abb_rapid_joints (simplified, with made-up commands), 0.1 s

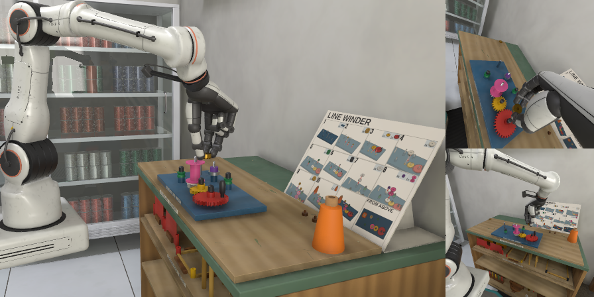R joints 54 3 100 12 88 -117, 443 -299 174, -1 -1 -100, 89 46 -1, 21, tips 22 46 176, 33 89 178, 9 89 177, -14 61 79, -31 59 72. Torso joints 290. Base. Camera -91 -1173 389, 55 81 -20, 83 -56 2
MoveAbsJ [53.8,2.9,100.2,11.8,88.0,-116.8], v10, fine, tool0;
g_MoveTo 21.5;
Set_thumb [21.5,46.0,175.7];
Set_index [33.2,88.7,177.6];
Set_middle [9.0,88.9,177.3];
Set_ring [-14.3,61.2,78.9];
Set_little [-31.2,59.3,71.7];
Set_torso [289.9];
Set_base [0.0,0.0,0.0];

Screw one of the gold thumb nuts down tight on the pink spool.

MoveAbsJ [48.6,-1.8,104.6,13.3,84.9,-111.4], v400, fine, tool0;
g_MoveTo 6.8;
Set_thumb [21.7,53.2,173.8];
Set_index [32.7,85.3,176.1];
Set_middle [8.8,85.6,175.8];
Set_ring [-14.5,61.6,78.6];
Set_little [-30.4,58.8,72.1];
Set_base [-0.1,0.1,0.0];
